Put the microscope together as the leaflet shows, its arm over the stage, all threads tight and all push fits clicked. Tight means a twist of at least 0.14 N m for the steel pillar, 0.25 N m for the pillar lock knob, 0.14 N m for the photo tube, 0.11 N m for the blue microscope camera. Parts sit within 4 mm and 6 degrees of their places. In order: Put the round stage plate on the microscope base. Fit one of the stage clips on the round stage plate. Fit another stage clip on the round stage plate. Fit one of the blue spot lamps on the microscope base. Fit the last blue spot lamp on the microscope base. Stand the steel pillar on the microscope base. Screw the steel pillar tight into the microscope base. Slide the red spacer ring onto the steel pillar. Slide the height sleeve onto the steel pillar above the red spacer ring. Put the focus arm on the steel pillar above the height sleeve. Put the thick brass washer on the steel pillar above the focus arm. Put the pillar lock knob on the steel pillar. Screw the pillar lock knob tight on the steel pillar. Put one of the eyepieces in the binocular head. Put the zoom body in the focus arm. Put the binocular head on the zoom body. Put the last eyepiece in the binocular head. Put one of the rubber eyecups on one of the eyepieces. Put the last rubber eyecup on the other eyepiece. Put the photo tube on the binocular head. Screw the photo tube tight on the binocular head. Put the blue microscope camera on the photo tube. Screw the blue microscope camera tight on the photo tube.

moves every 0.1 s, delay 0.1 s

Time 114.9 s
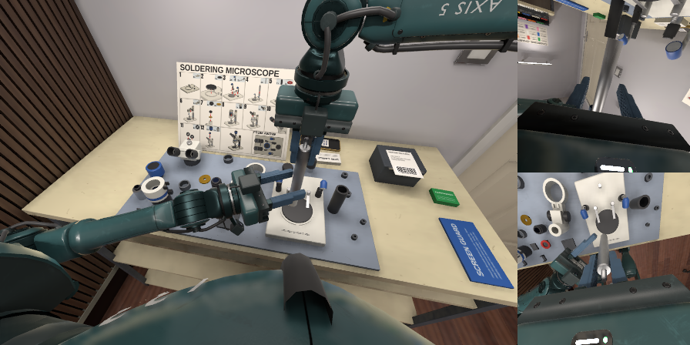C546 R521565321499600500598501481021e589502288 L522580321595500530470499595050e397587284 E510546

L482500494e485495485
L481500493
L482500494
R500498500 L485499496
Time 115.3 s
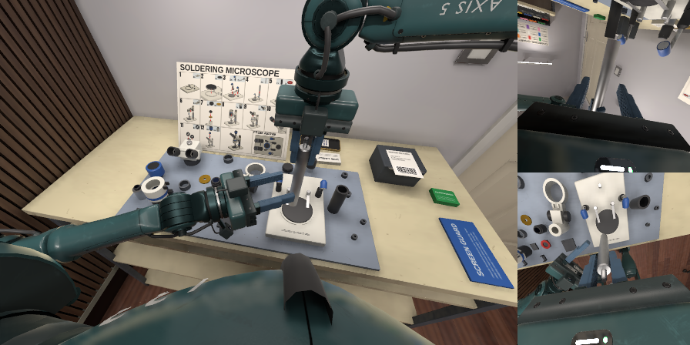C546 R521564321499600500598501481021e589502288 L515580318595501530470499595050e391584279 E510546

L492499498
L498500499
L500500500
hold
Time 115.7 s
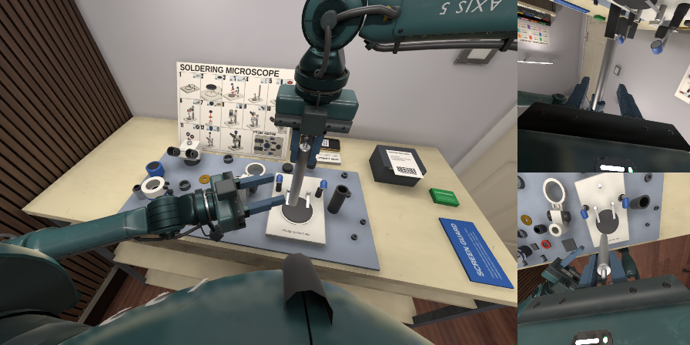C546 R521564321499600500598501481021e589502288 L511580317595500530470499595050e387581276 E510546

hold
hold
Le501505496
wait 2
L499500500501501501506e500501498
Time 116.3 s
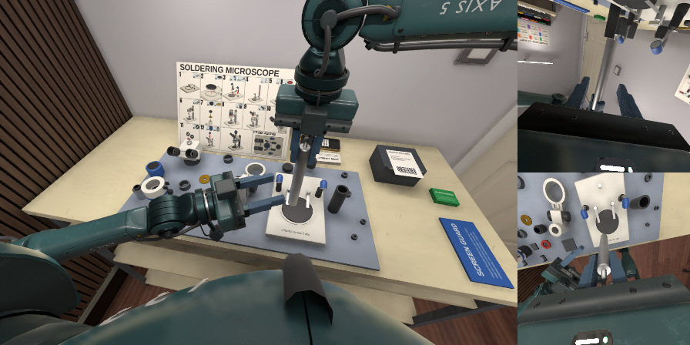C546 R521564321499600500598501481021e589502287 L511580317595501530470499595050e388582275 E510546

R501498502 L497500501502501503500e498496501
R501498503 L496499502503502505500
R502499504 L496500503504503507500
R502500506 L494500504505503509500
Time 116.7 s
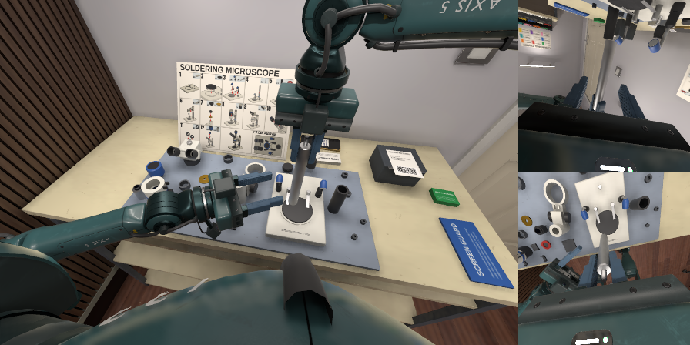C546 R521564322499600501598501481021e589502288 L510580318596504528472496596056e386579277 E510546

R502500507 L492500505506504510500
R501500507 L491501506507504511500
R502500507 L490502508508504513500
R503499507 L490501507508505513500e495460514
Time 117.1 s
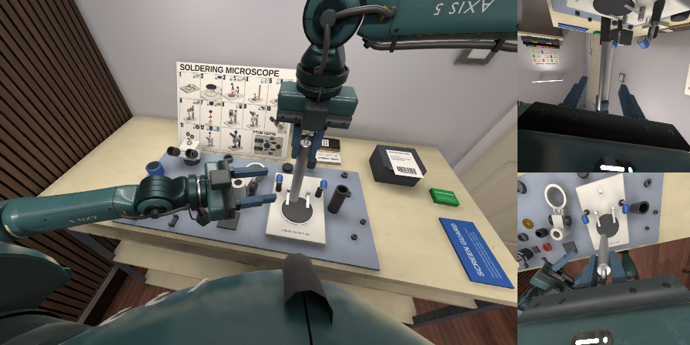C546 R522565324499600500598501481021e588503288 L507580320596515524479483596056e383565284 E510546

R504499507e499499500 L489500507508505513500e496469508
R503499508 L490501506507505513500e498480503
R501499508 L490501505507505513500
R501499508 L490501505508505512500
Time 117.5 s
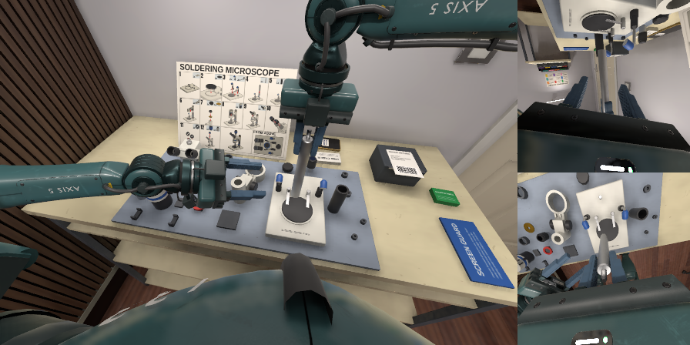C546 R524565328499600500598501481021e588503289 L502580323593531520490469595056e381551288 E510546

R502498508 L490501506508504512500
R503497507 L490501507508504513500
R503498507 L490501508508505513500
R502498507 L490501508508505513500
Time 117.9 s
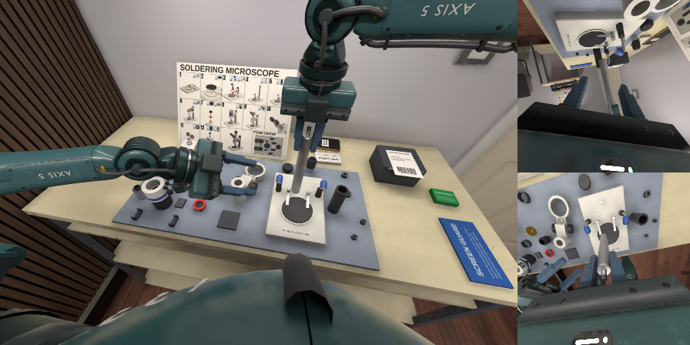C546 R524565331499600500598501481021e588505289 L498582325587546518503458591056e380548288 E510546

R502498508 L490501508508504513500
R502499508 L489501508508504512500
R503499508 L489500507507505512500
R503499509 L489501507507505513500
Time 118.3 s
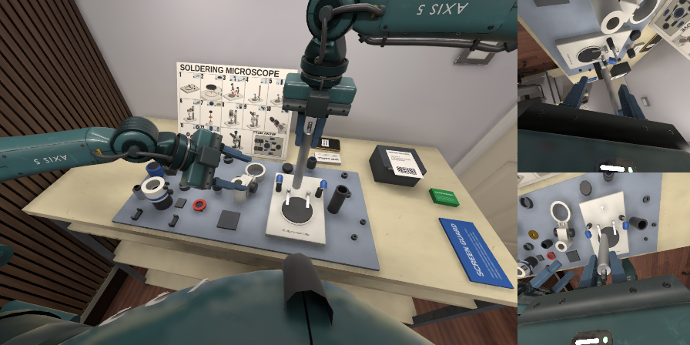C546 R525565335499600500598501481021e587506290 L493582329578560519518449584056e381546289 E510546

R503498509 L489501508508504513500
R503499508 L489501509508504513500
R503499507 L489501509508505513500
R502499508 L489500508508505513500
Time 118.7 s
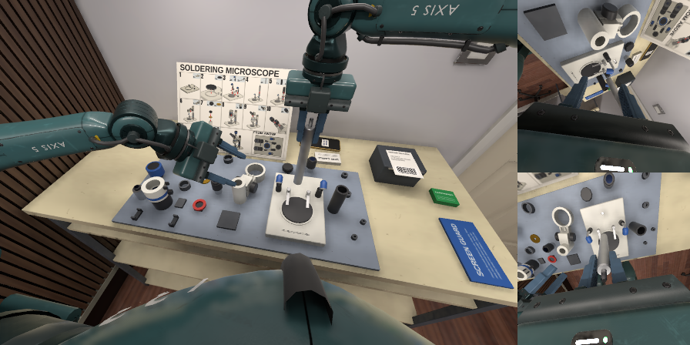C546 R527565338499600500598501481021e586507291 L488583332567572521534445576056e382544292 E510546

R502499509 L489500508507504512500
R503499508 L488500508507504512500e503491505
R503498508500500499500 L489501508508505513500
R503498508 L489503506508505513500
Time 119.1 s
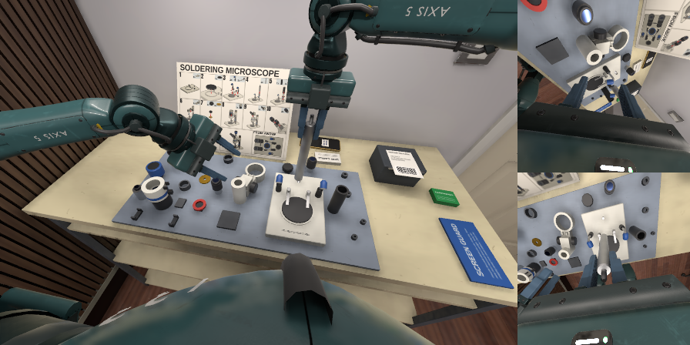C546 R528565342499600500598501481021e585508292 L483583336554580526550445567056e384541294 E510546

R502498509 L488506504508504513500
R502499508 L488508502508504513500
R503499507 L489510500508505512500
R503500507 L488512498507505512500
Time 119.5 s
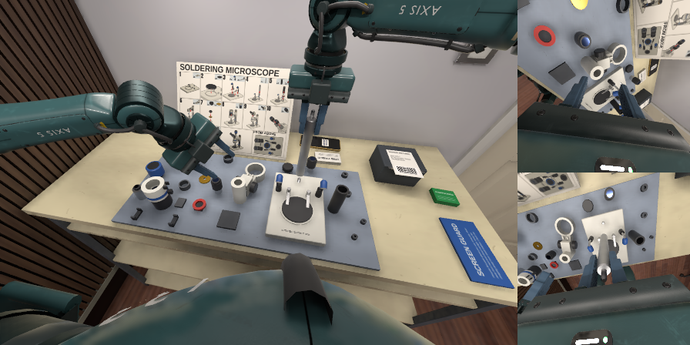C546 R529565346500600500598500482021e583509293 L478585338540586533565449556056e385539296 E510546

R503501506 L487513497507504513500
R502501505 L488513497508504513500
R502502505 L489514497508505513500
R501503505 L489514497508505513500
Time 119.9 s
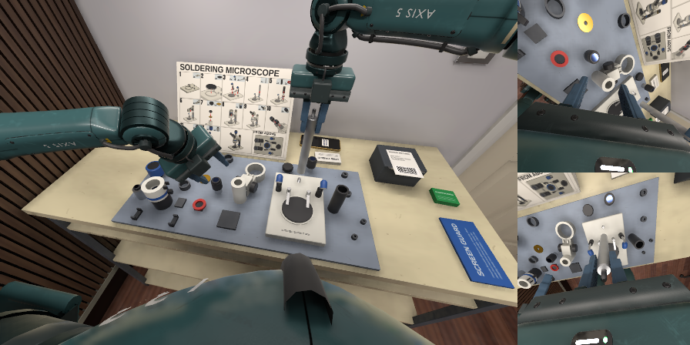C546 R530566349500600500598500481021e583510294 L473590338526588540577456546056e386540296 E510546

R502503505 L488514497507504512500
R501504504 L488514497507504512500
R501505503 L488514497508505513500
R501506503 L489514497508505513500
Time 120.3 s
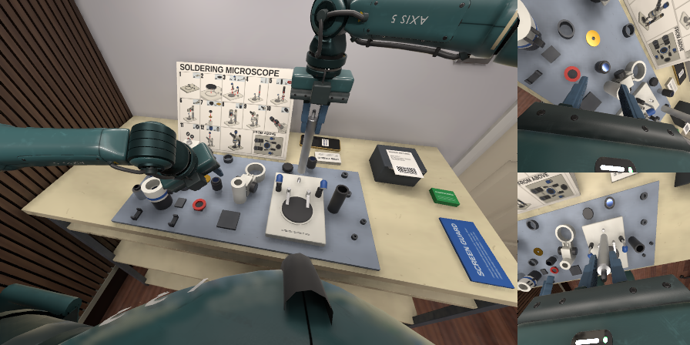C546 R531568351500600500598500481021e582511295 L468596336512586549587467536056e387541298 E510546

R501506503 L489514497508504513500e505503506
R501507502 L489513497508504513500e506500507
R501507502 L489512497507504513500e505501507
R501507501 L489512497507504512500e506505506
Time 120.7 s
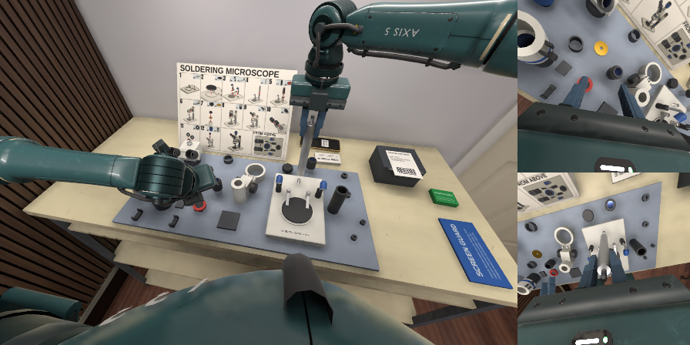C546 R531572352500600500598500482021e582513296 L463603335500581559595481526056e389544300 E510546

R500506502 L490511498507504511500
R500504501 L492509498506504509500
R500503501 L493507498504503507500
R500502500 L494505499503502506500
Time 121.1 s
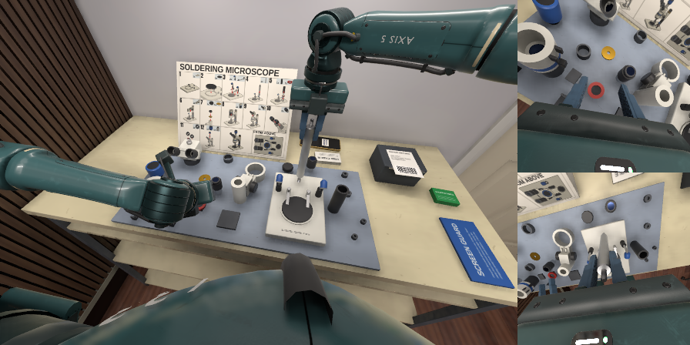C546 R532575353500600500598500482021e581515296 L459607334491574567598495519056e392545302 E510546

R499501500 L495504500502501504500
L497502500502500502500
hold
R500498500
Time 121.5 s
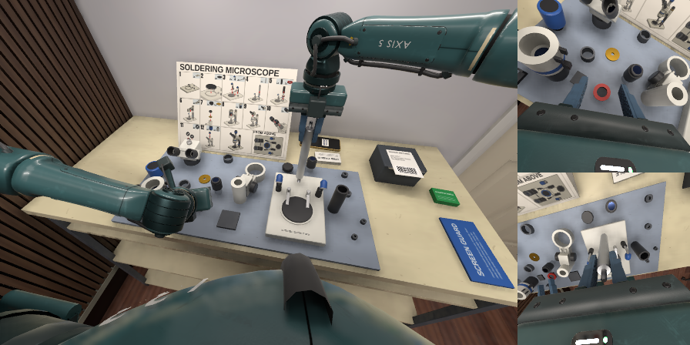C546 R531576353500600500598500482021e581515297 L457609334488571570599500517056e392547302 E510546

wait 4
R500497499
hold
hold
R500498500
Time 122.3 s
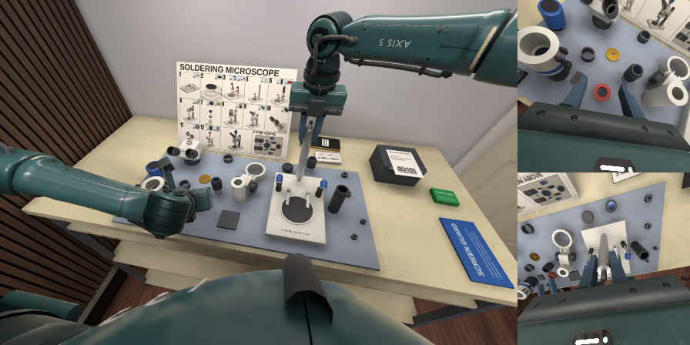C546 R531576353500600500598500482021e581515297 L457609334488570570599500517056e392547302 E510546

hold
R500499500
R500500501e499497500
R501502501e499498500
R501501501
R500501500
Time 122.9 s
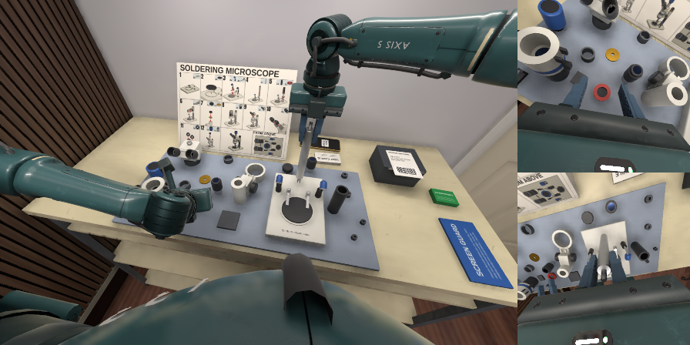C546 R532577353500600500598500482021e581515297 L457609334488570570599500517056e392547303 E510546

R500500500
R500501499
hold
R500500500
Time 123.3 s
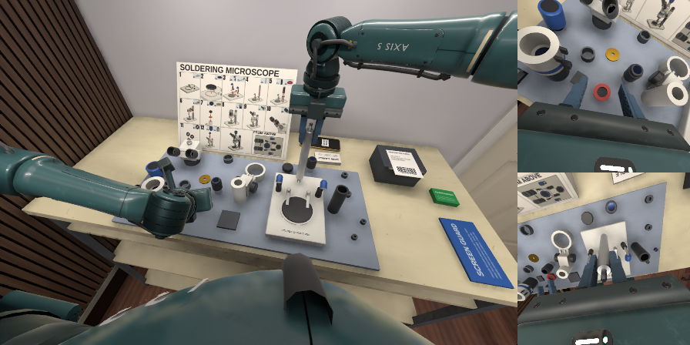C546 R532578353500600500598500482021e581516297 L457609334488570570599500517056e392547303 E510546

R500500500
R500501499
R500501499
R501501500
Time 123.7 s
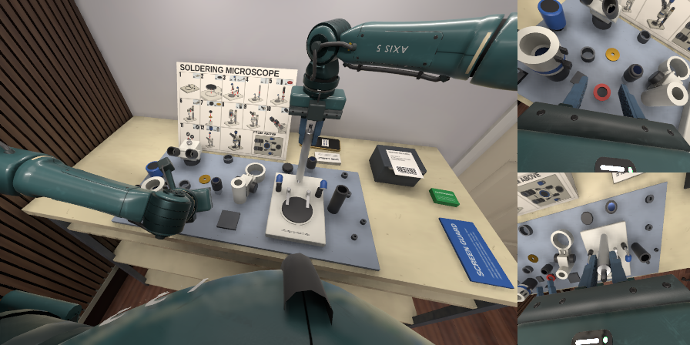C546 R532578353500600500598500482021e581516297 L457609334488570570599500517056e392547302 E510546

R500501500
hold
R500501499
R500501499
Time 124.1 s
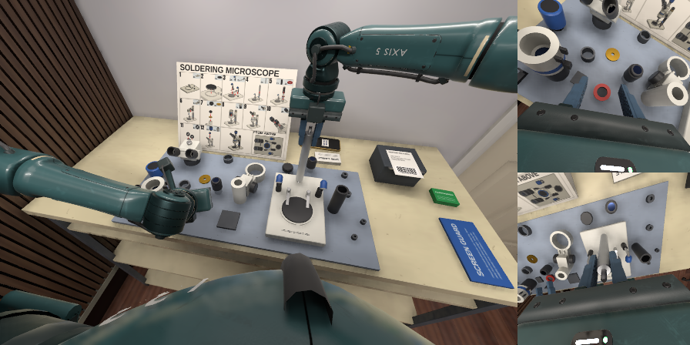C546 R532579353500600500598500481021e581516297 L457609334488570570599500517056e392547302 E510546

R500501500
R500501500
R499501500
R499500500
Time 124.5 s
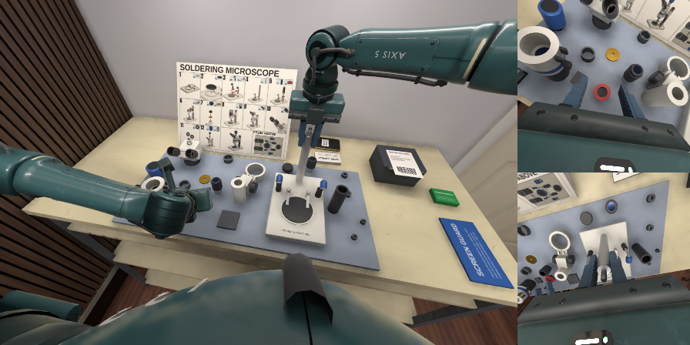C546 R532581353500600500598500482021e581517297 L457609334488571570599500517056e392547303 E510546

R500500499
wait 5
R499500499
R499500498499500500500
hold
hold
R499501498499499500504
R499501499
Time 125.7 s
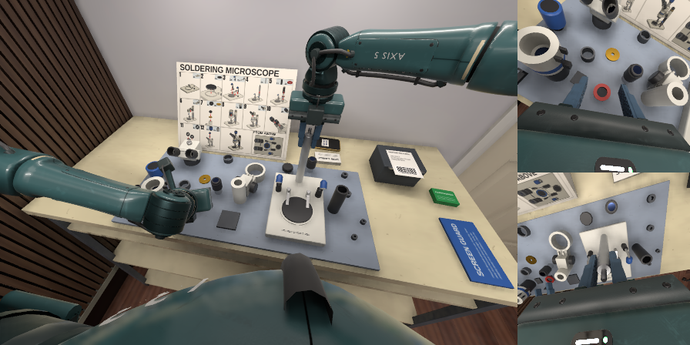C546 R532581353500600500598500481021e581517297 L457609334488571570599500517056e392547302 E510546

hold
hold
R500500499500500500500
hold
hold
hold
R500500500
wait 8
R500500500500504500500
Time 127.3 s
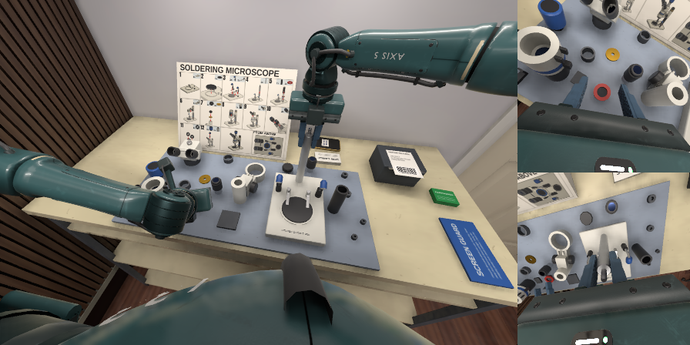C546 R532581354500600500598500482022e581517297 L457609334488570570599500517056e392547303 E510546

R500500500500510500500
R500500500500514500500
R500500500500515500500
R500500500500515500500
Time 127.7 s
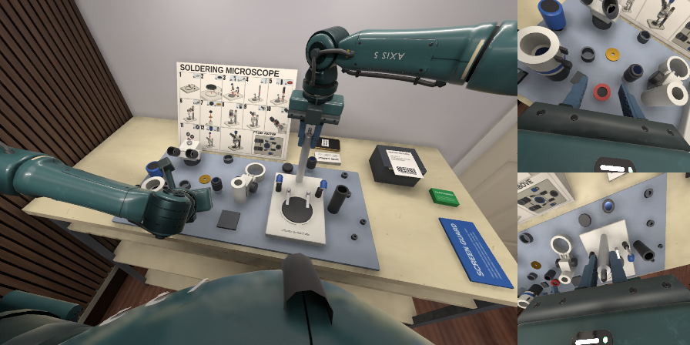C546 R532581354500600500595500470022e581517297 L457609334488570570599500517056e392547303 E510546

R499500500500516500500
R499500500500516500500
R499500500500515500500
R499500500500515500500
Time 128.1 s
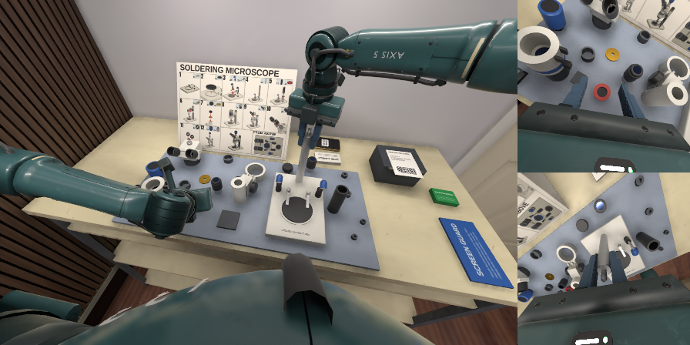C546 R532581354500600500586500448022e581516297 L457609334488570570599500517056e392547303 E510546

R500500500500515500500
R500500500500515500500
R499500500500515500500
R500500500500516500500
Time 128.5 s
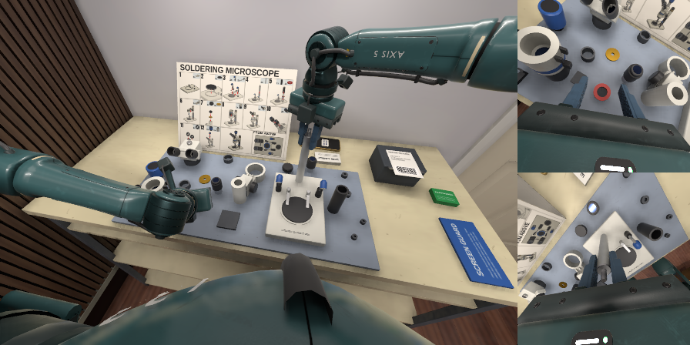C546 R532581353500600500572500430022e581516297 L457609334488570570599500517056e392547303 E510546

R500500500500516500500
R500500500500515500500
R500500500500515500500
R499500500500515500500
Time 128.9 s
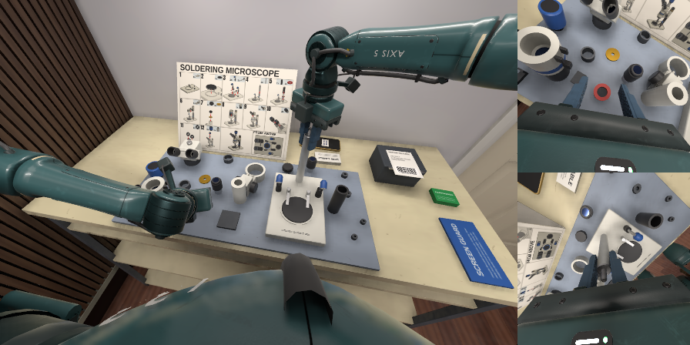C546 R532581353500600500553500415022e580515297 L457609334488570570599500517056e392547303 E510546

R500500500500515500500
R500500500500512500500
hold
hold
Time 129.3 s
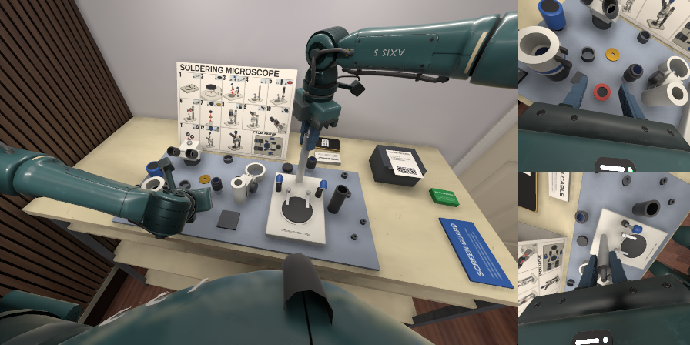C546 R532581353500600500534500406022e580515297 L457609334488570570599500517056e392547303 E510546

hold
R500500500500509500500
R500500500500525500500
R500500500500536500500
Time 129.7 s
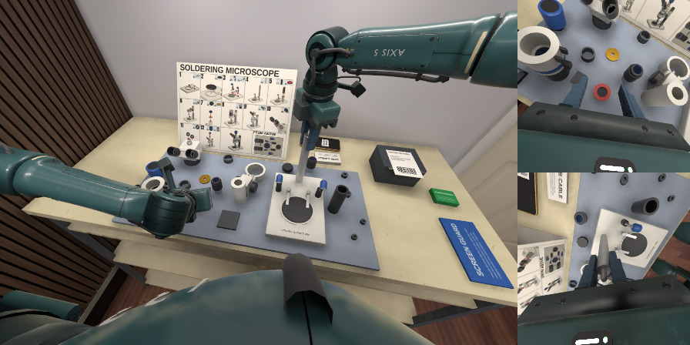C546 R532581353500600500529500404022e580514297 L457609334488570570599500517056e392547303 E510546

R499500500500539500500
R499500500500539500500
R500500499500539500500
R500500499500540500500
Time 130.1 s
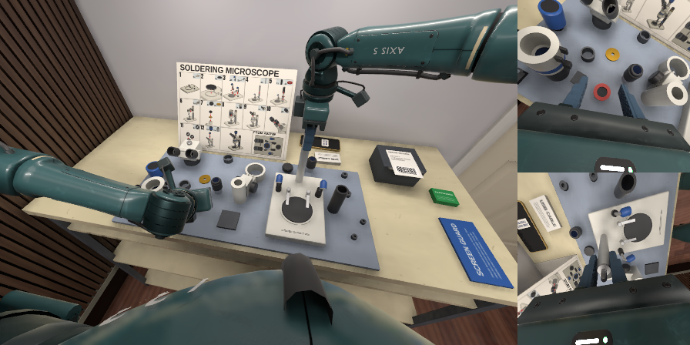C546 R532581353500600500473500404022e579513297 L457609334488570570599500517056e392547303 E510546

R499500500500540500500
R499500500500540500500
R499500500500539500500
R500500500500539500500
